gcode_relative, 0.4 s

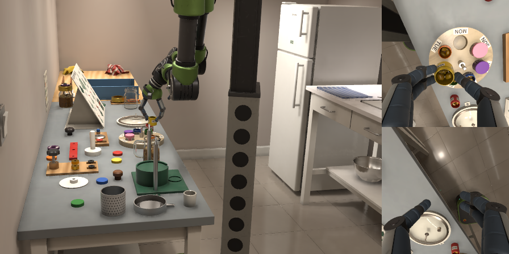R 329 -654 111, 0 0 -100, -100 8 0, 56, tips 0 -37 146, 12 36 147, -12 36 147. L 287 -164 118, 0 1 -100, 100 -4 0, 31, tips 0 24 145, 12 -24 146, -12 -24 146. Base. Camera -129 1826 665, 12 -95 -28, -99 -13 3

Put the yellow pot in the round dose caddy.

T1 G91 G1 X0.1 Y0.0 Z0.0 A0.0 B0.0 C0.0 S55.9
T2 G91 G1 X-3.1 Y-4.2 Z-14.9 A0.1 B0.5 C-2.0 S16.2
